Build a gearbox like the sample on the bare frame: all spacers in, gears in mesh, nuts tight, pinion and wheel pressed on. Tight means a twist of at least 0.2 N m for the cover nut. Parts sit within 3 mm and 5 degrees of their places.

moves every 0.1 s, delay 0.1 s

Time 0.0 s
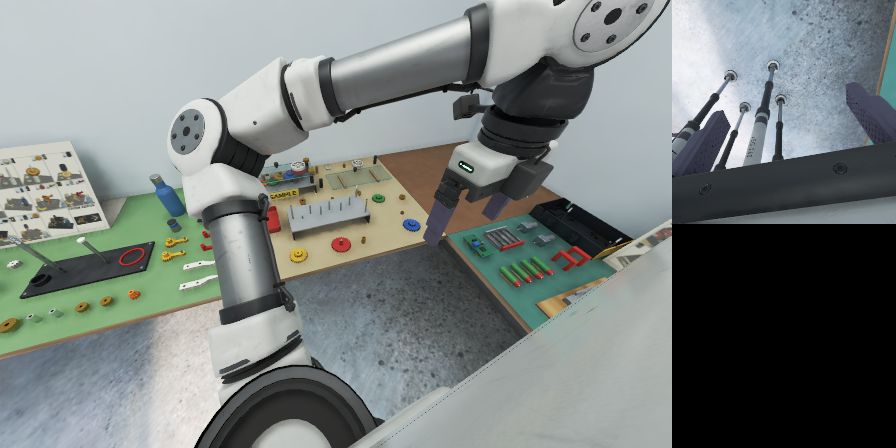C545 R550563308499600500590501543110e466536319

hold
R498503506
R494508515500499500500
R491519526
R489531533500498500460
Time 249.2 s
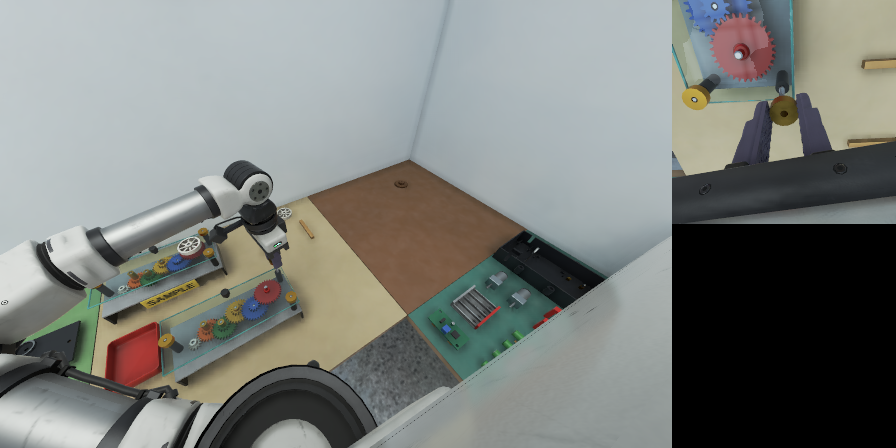C545 R466619332501600499431501573025e409559262

hold
hold
R500500500
R500501500
R501502499
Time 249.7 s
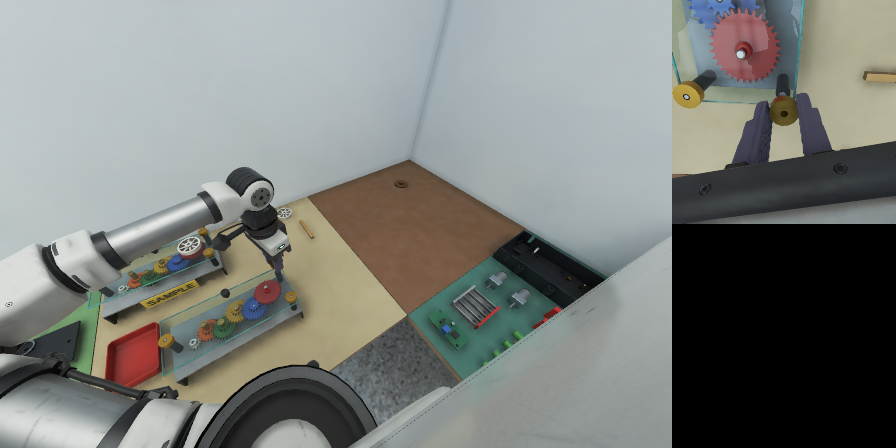C545 R466622332501600499426501568025e409560262

R501503499
R501504499
R500505499
R500504500
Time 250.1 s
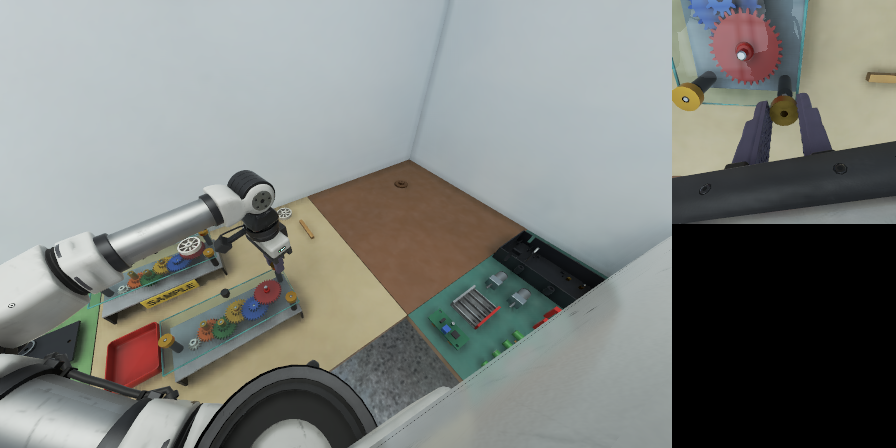C545 R466623331501600499426501568025e409561262

R500504500
R500504500
R500504500
R500504500
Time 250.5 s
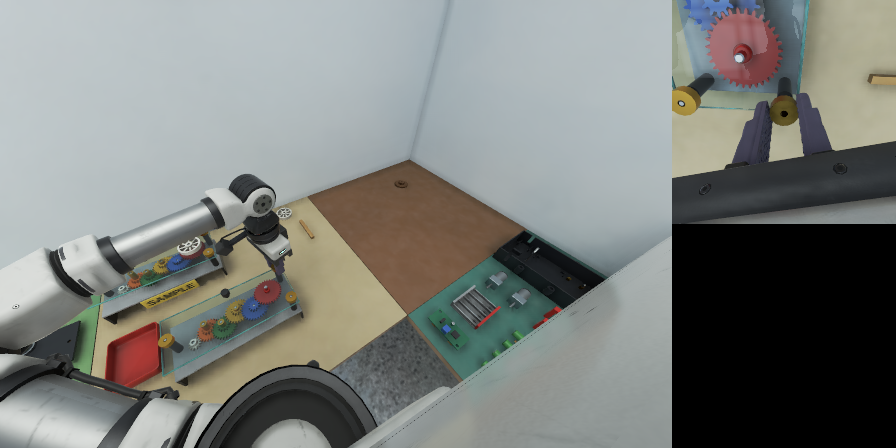C545 R466625331501600499426501568025e409561262

R500504500
hold
hold
R500501500500520500500
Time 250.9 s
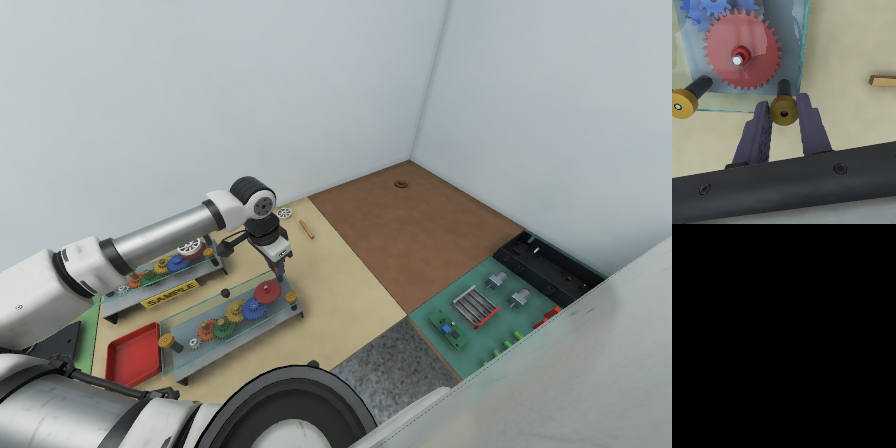C545 R466626332500600499426501568025e408562262

R500501500500541500500
R501501500500549500500
R501501500500549500500
R501501500500550500500
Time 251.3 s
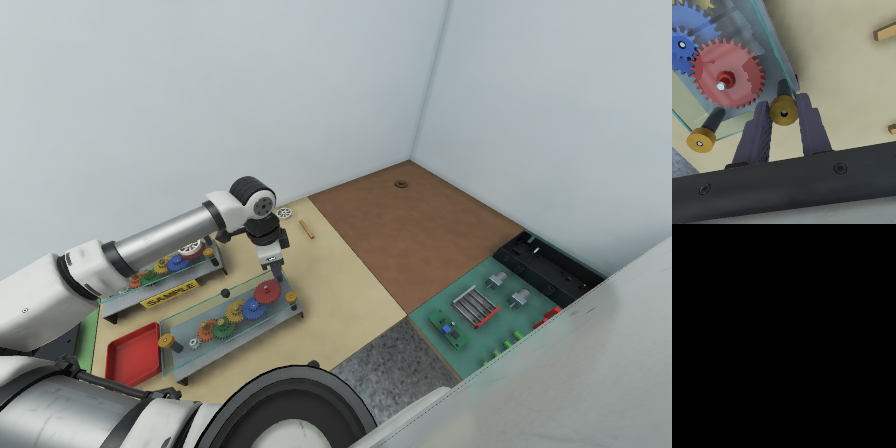C545 R466626332500600499474501596025e408565262

R501501499500550500500
R501501499500550500500
R501501499500550500500
R501501499500550500500
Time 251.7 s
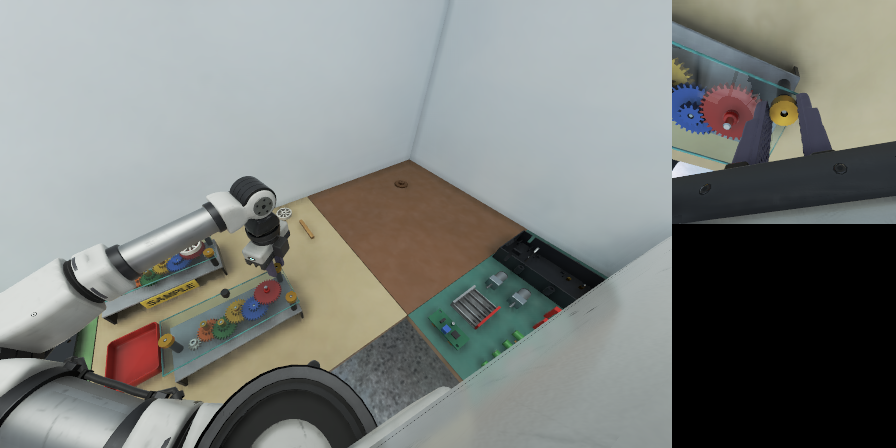C545 R466626332500600499545500589025e407569263

R501501499500550500500e499512501
R501501499500550500500
R500501499500550500500
R500501499500550500500
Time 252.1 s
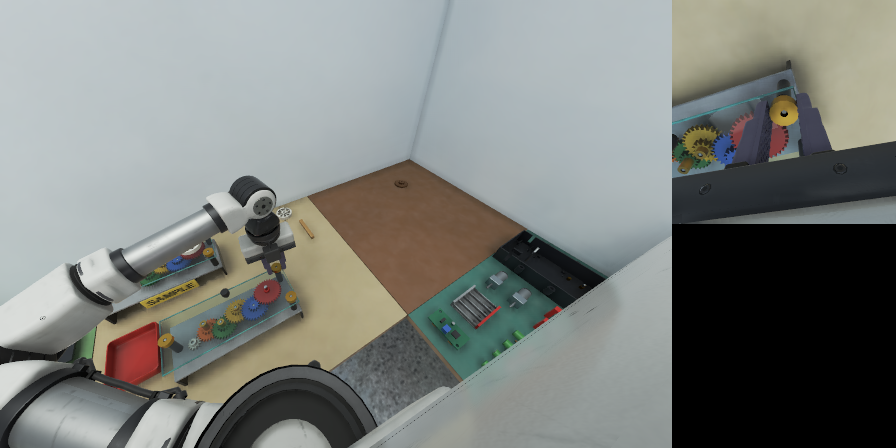C545 R466626332500600500590500544025e407573263

R500501498500550500500
R500501498500550500500
R500501498499547500514
R500501498499530501509
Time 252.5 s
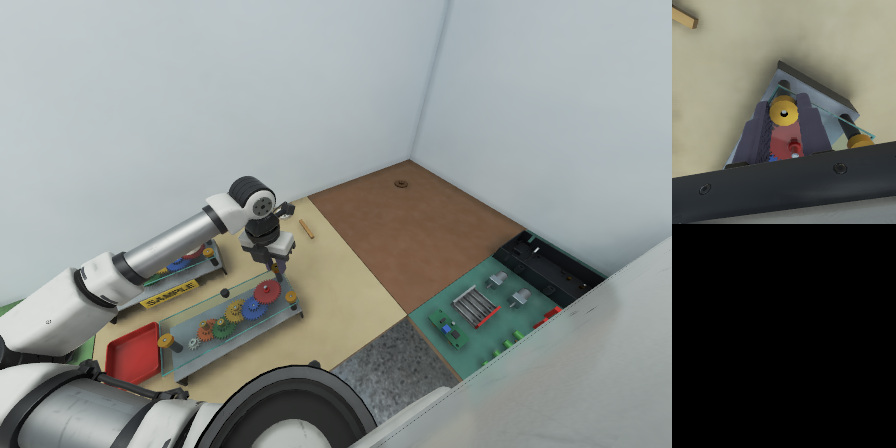C545 R466626332501600500593499464025e407576263

hold
R500501500500502500500
hold
R500500500
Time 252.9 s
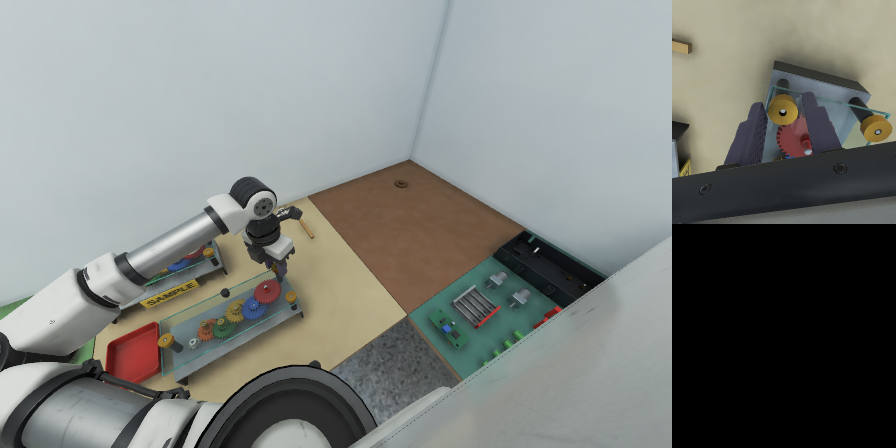C545 R466626332500600499586500448034e407577264

hold
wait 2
R500500500500477500500
R500500500500454500500
R500500500500445500500e500494499
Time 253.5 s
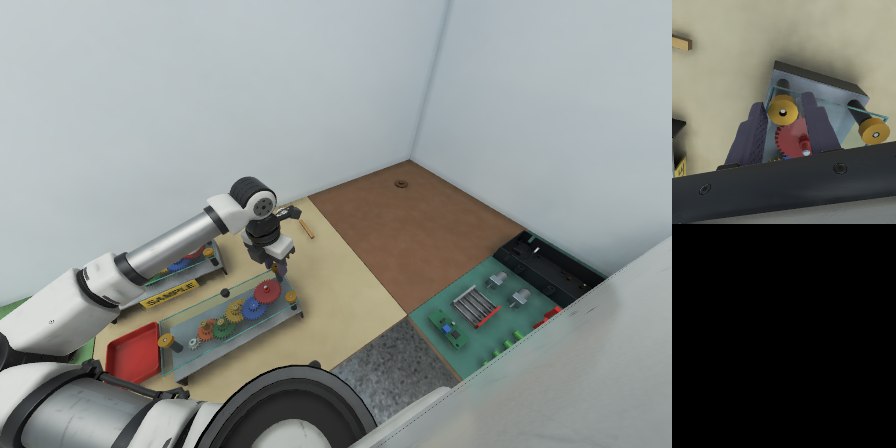C545 R466626331500600499587500451034e407576264

R500500500500445500500
R500500500500445500500
R500500500500445500500
R500500500500445500500
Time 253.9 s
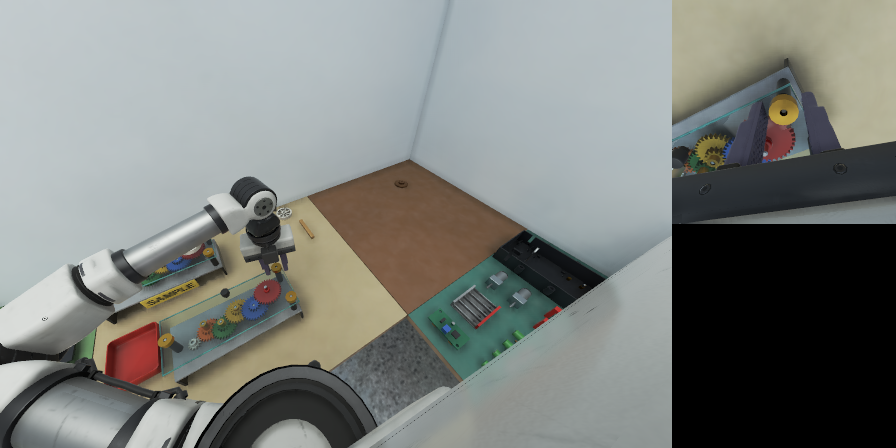C545 R466626331500600499592500539034e407573263

R500500500501445500500
R500500500501445500500
R500499500500445500500e500494499
R500499501500445499500
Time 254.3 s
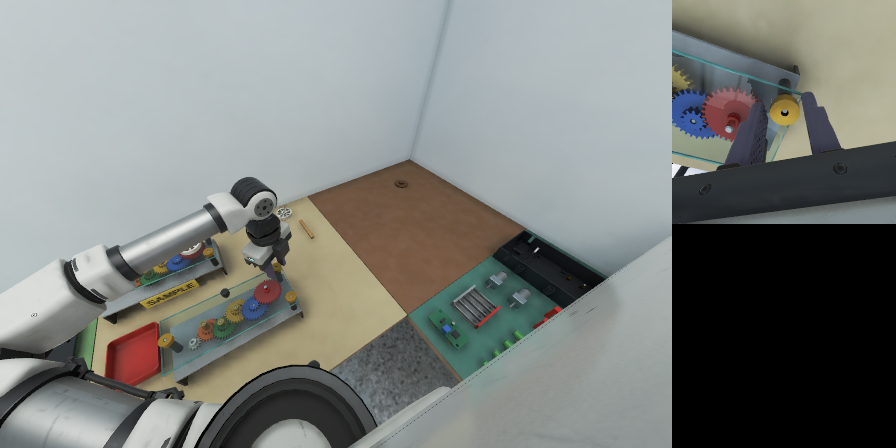C545 R466626331500600500534500594034e407568263

R500500501500445499500
R500500500500445500500
R500500500500445500500
R500500500500445500500
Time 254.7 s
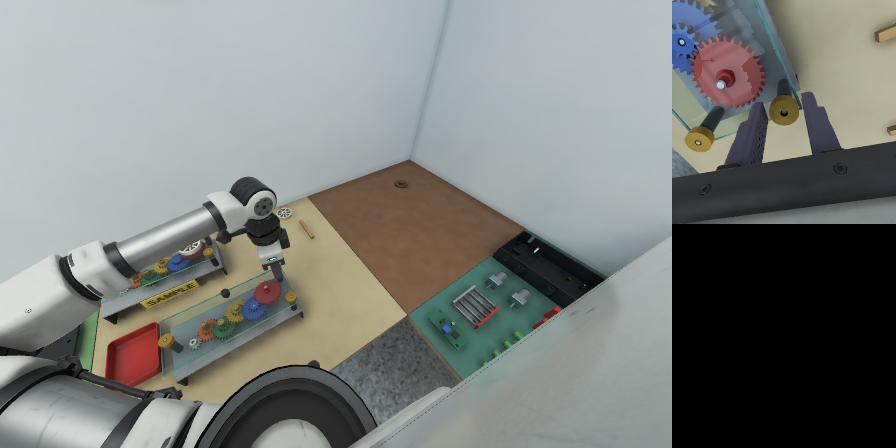C545 R466626332501600499464501593034e408565263

R500500500501445500500
R500500500501445500500
R500500500500445500500
R500500500500445500500
